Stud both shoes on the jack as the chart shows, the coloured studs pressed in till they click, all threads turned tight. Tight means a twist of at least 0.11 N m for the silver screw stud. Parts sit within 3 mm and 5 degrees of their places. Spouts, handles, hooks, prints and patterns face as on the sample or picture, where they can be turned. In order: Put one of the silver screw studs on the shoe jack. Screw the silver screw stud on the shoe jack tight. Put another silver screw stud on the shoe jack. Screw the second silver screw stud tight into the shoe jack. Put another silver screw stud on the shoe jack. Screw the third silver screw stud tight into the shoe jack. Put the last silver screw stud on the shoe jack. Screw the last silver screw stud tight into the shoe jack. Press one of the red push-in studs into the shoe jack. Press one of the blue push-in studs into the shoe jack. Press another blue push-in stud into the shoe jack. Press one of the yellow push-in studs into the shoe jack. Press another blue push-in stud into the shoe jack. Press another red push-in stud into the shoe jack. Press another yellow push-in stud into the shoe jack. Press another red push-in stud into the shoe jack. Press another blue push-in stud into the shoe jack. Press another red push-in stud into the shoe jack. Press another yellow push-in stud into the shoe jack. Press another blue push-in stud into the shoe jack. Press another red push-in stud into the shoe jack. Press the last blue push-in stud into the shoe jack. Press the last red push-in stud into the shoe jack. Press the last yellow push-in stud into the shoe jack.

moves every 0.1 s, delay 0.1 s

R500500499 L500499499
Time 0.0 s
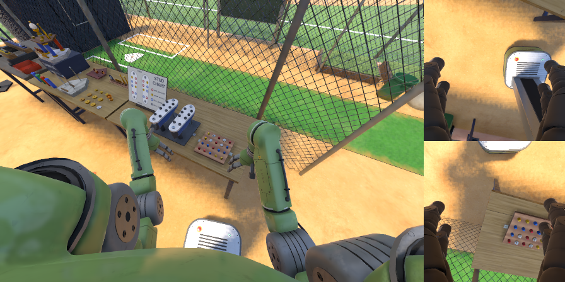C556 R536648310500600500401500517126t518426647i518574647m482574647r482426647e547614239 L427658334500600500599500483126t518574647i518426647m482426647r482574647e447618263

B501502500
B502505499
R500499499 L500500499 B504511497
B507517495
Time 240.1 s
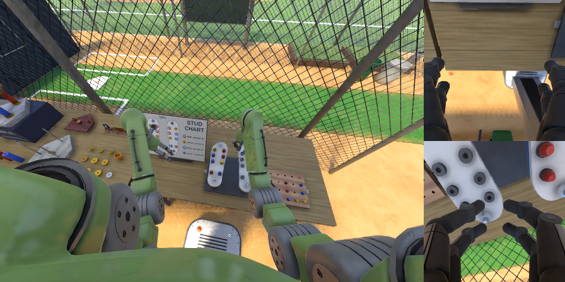C556 R543668350506599512413499550023t519480647i518520646m482519646r482481646e544634272 L427658334500600500599500483126t518574647i518426647m482426647r482574647e447621264

R553501482500498499500
R553503482500498499500
R553506481500498500500
R552510481499498500500
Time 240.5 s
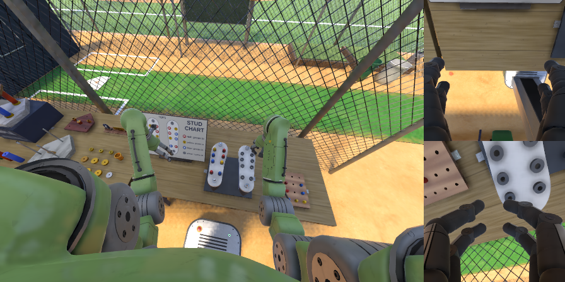C556 R569669342506599513411499547023t519480647i518520647m482520646r482480647e554637264 L427658334500600500599500483126t518574647i518426647m482426647r482574647e447621264

R552512482499498499500
R550516483500498499500
R549519483500497499500
R548522483500497499500
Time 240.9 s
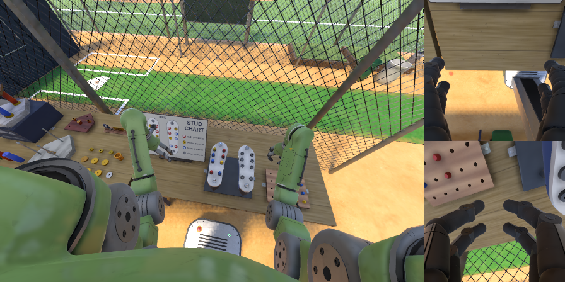C556 R588675336505599512410499544023t519480647i518520647m482520646r482480647e558638261 L427658334500600500599500483126t518574647i518426647m482426647r482574647e447621264

R547524483500498499500
R546525483500498499500
R546526484501498499500
R546527484501498500500
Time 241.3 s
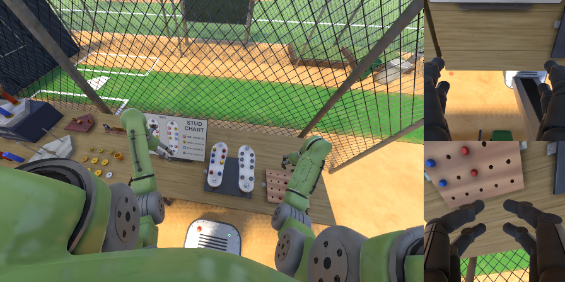C556 R611687328505599513408500540023t519480647i518520647m482520646r482480647e565640258 L427658334500600500599500483126t518574647i518426647m482426647r482574647e447621264

R546526484500498499500
R545526484500497499500
R543528485
R537531487500498499500
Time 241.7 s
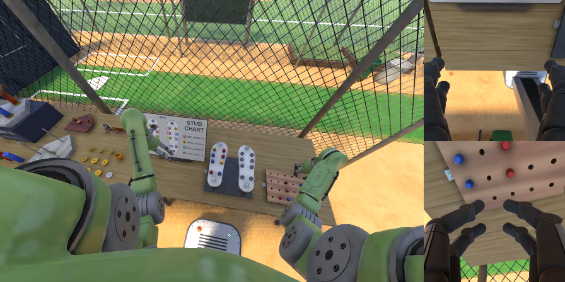C556 R628697323504599513407499536023t519480647i518520647m482520646r482480647e571639258 L427658334500600500599500483126t518574647i518426647m482426647r482574647e447621264

R529533489500497499500
R516531493
R506524497501498499500
R500513500
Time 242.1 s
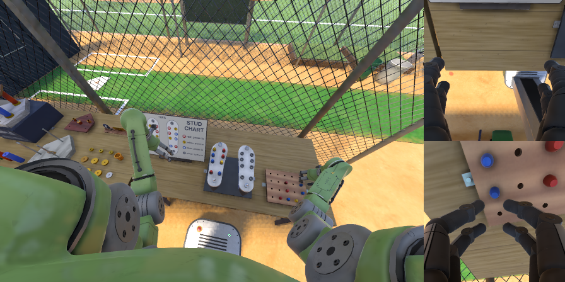C556 R638711319504599513406499534023t519480647i518520647m482520646r482480647e579637260 L427658334500600500599500483126t518574647i518426647m482426647r482574647e446621264

R499503500
hold
hold
hold
hold
